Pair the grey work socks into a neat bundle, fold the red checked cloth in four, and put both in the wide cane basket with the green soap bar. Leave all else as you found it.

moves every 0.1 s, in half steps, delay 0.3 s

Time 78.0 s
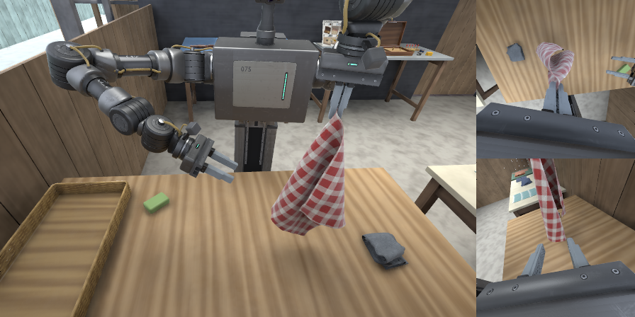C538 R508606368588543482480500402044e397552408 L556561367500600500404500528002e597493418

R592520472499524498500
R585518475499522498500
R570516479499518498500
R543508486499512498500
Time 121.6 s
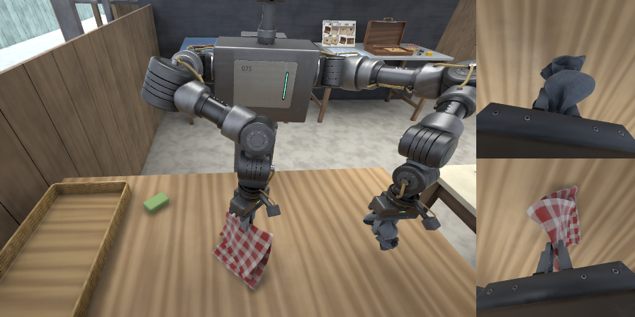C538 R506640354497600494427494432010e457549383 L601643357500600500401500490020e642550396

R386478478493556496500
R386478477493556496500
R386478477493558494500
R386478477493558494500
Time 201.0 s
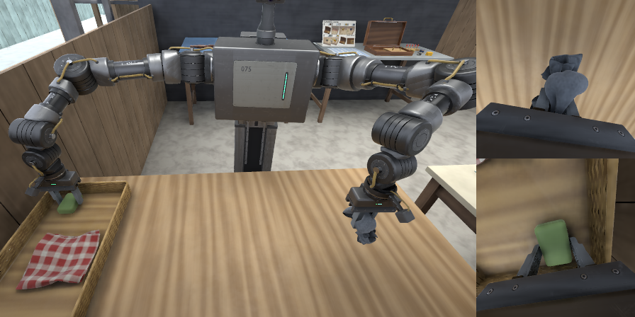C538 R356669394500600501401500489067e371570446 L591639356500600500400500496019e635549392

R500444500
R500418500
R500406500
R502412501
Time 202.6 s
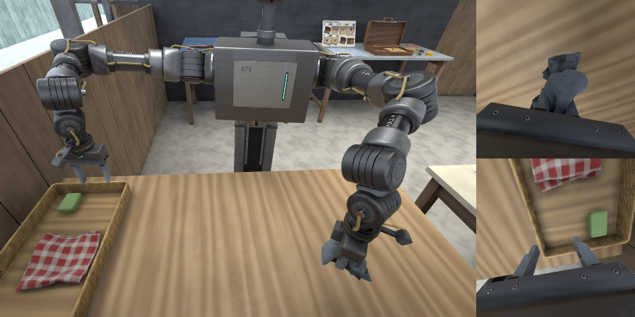C538 R399636391499600500401499489067e372555444 L566642325500600501470500405017e595557380

R620474492e547450432 L504500501
R616476491e551458431
R614478490e556462430 L498500499500498500500
R614478490e562466427
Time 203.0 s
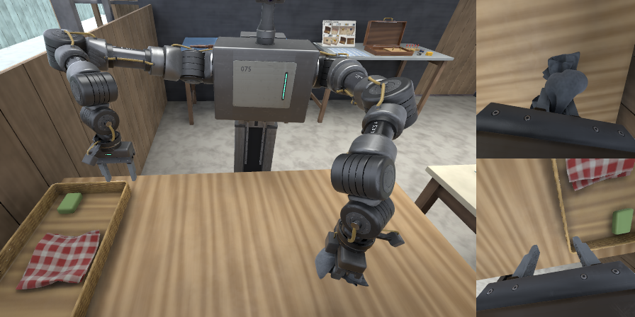C538 R422631389499600500401499489067e380546432 L566643324500600500474500403017e591558379

R616478491e568464429
R610480491e571468434
R599480493e568470443
R563488496
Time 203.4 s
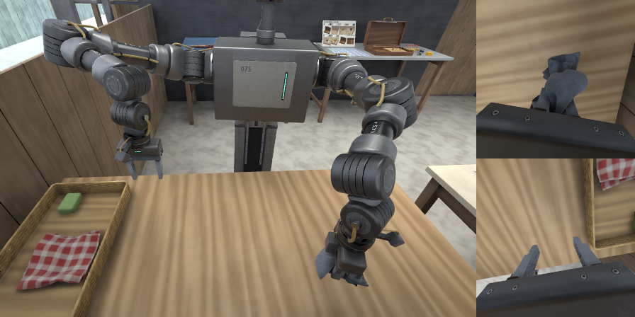C538 R444627387499600500401499489067e392539418 L566643324500600500474500403017e590558379

hold
R500500500
hold
hold
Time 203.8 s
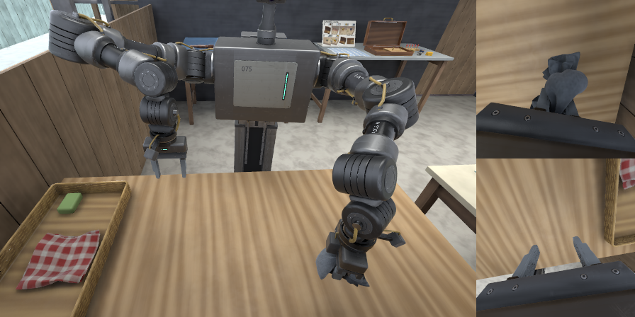C538 R455625386499600500401499489067e402535409 L566643324500600500474500403017e591558379

hold
hold
L502500501
hold
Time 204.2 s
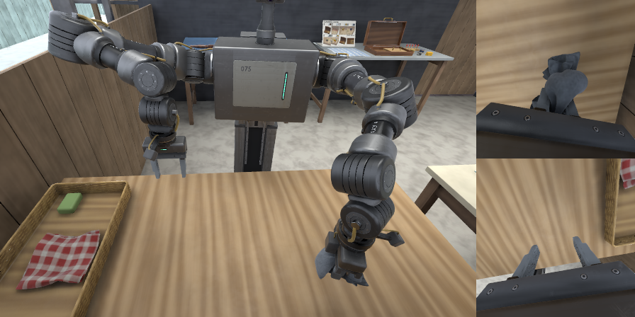C538 R454625387500600500401500489067e402535410 L566643324500600500474500403017e591558379

hold
hold
hold
hold
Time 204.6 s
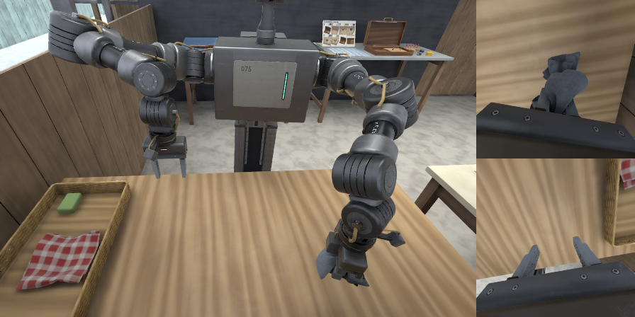C538 R454625386500600500401500489067e402535410 L566643324500600500474500403017e591558379

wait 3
B500500498
B500500495
B500500492
L500498500 B500500490
B500500488
B500500486
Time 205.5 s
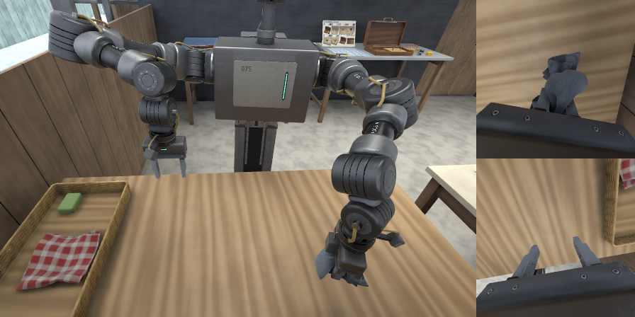C538 R453625387500600500400500490067e401535411 L564643324500600500473500404017e590558379

B500500484
B500500483
B500500482
B500500482
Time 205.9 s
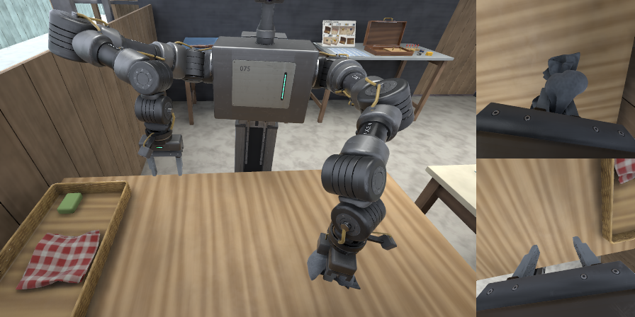C538 R450625390500600500400500494067e398535416 L559643323500600500470500405017e585558376

B500500482
B500500483
B500500484
B500500485
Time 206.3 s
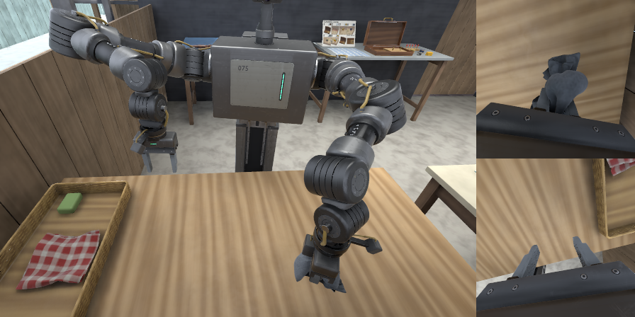C538 R445625394500600500400500499067e394535423 L550643321500600500465500406017e579558373

B500500486
B500500489
B500500491
B500500494
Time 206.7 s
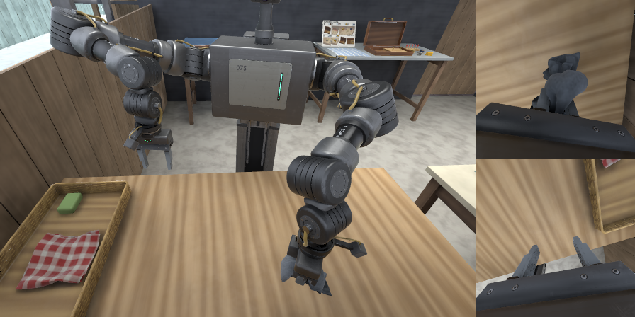C538 R440625397500600500400500503067e391535428 L543643320500600500461500408017e574558371

hold
B500500499
B500500498
B500500495
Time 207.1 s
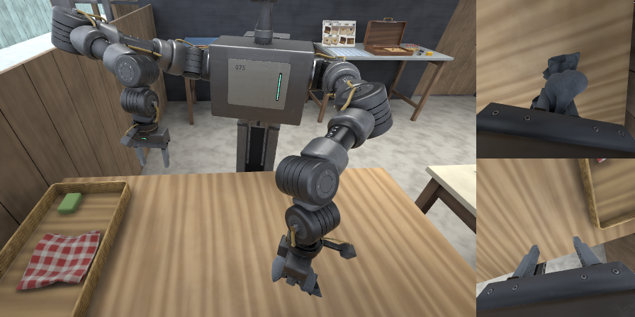C538 R438625400500600500400500506067e390535431 L538643320500600500459500409017e572558370

B500500493
B500500490
B500500488
B500500486
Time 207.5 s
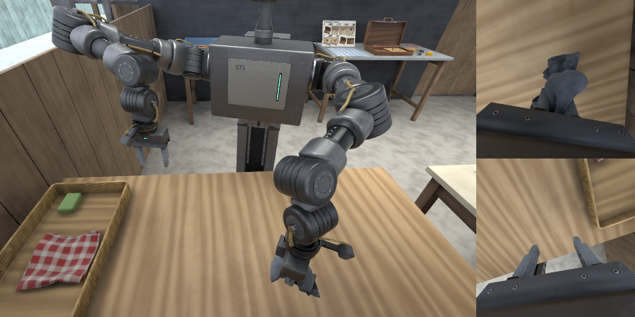C538 R437625400500600500400500507067e390535433 L537643320500600500459500409017e570558370

B500500485
B500500483
B500500482
B500500482
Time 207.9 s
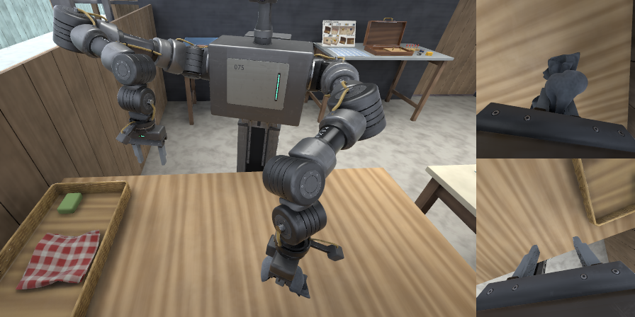C538 R434625404500600500401500511067e387535438 L530643320500600500455500411017e566558368

B500500482
B500500483
B500500483
B500500485
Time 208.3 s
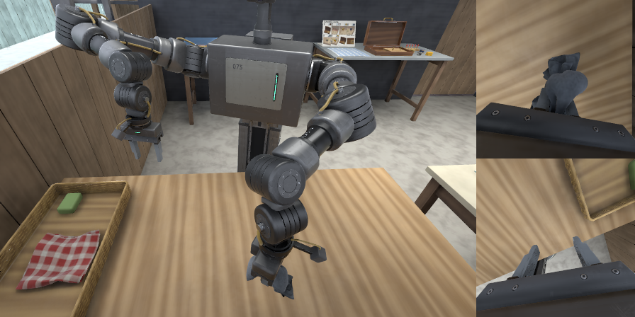C538 R429625409500600500401500516067e385535445 L521643320500600500451500413017e559558366

L500500500500502500500 B500500486
B500500488
B500500490
B500500492
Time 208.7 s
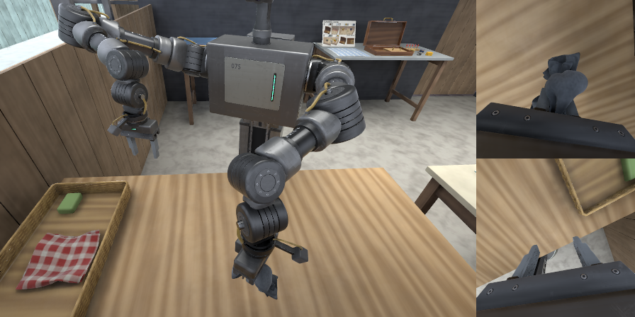C538 R426625413500600500402500520067e383535451 L514643320500600500447500415017e553558365

B500500495
B500500497
B500500498
B500500497
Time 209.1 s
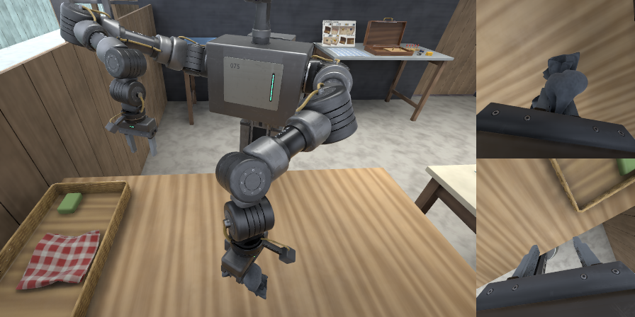C538 R424625416500600500403500522067e382535455 L509643320500600500445500417017e550558364

B500500495
B500500492
B500500490
B500500488
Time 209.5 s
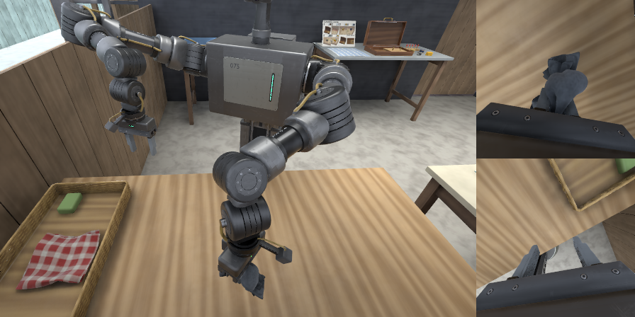C538 R423625416500600500403500523067e382535456 L508643320500600500444500417017e549558364

B500500486
B500500484
B500500483
B500500483
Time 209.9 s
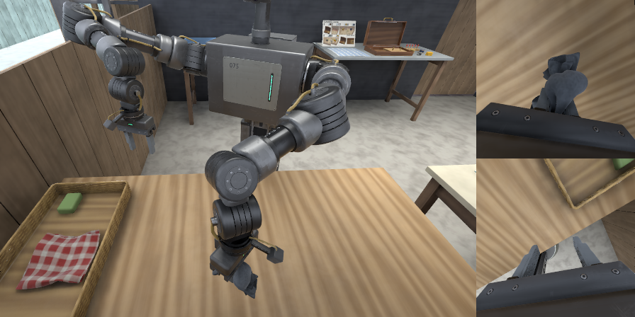C538 R421625419500600500403500526067e380535461 L503643321500600500442500419017e545558363

B500500482
B500500482
B500500482
B500500483
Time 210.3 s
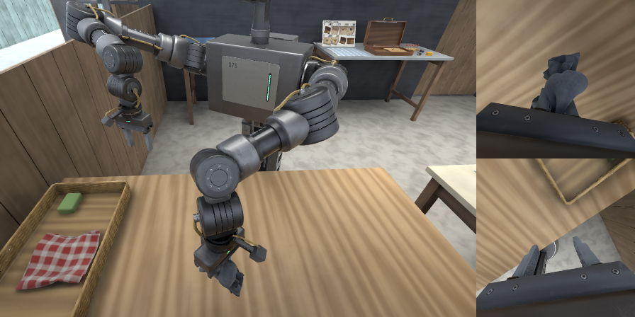C538 R418625425500600500405500530067e379535468 L495643322500600500438500422017e538558363

B500500484
B500500486
B500500488
B500500490
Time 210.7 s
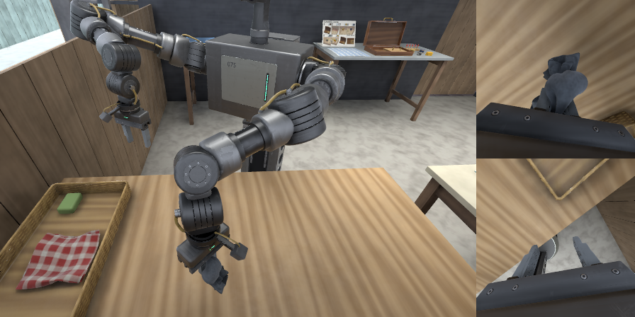C538 R414625431500600500407500536067e378535475 L485643324500600500433500425017e532558362

B500500492
B500500495
B500500497
hold
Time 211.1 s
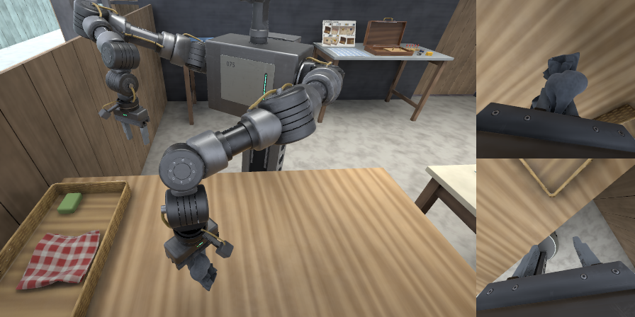C538 R412625434500600500408500538067e378535480 L481643326500600500431500427017e528558362

B500500497
B500500495
B500500492
B500500490
